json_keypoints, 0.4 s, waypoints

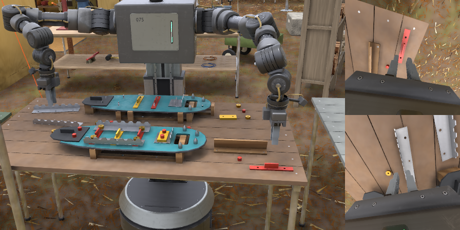R 333 -440 117, 0 0 -100, -100 9 0, 19. L 637 482 118, 0 0 -100, 100 0 0, 22. Base. Camera 1819 291 734, -91 -12 -41, -12 99 -3
{"right": {"points": [333.0, -440.4, 236.9, 352.7, -442.0, 117.0, 313.7, -438.3, 116.9]}, "left": {"points": [636.7, 482.4, 238.3, 657.6, 482.3, 118.3, 615.6, 482.2, 118.4]}, "base": [0.0, 0.0, 0.000]}

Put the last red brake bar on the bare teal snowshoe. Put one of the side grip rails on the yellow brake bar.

{"right": {"points": [332.1, -441.4, 136.6, 351.9, -443.0, 16.7, 312.9, -439.3, 16.6]}, "left": {"points": [638.8, 479.6, 139.8, 659.6, 479.6, 19.8, 617.6, 479.5, 19.8]}, "base": [0.0, 0.0, -0.001]}
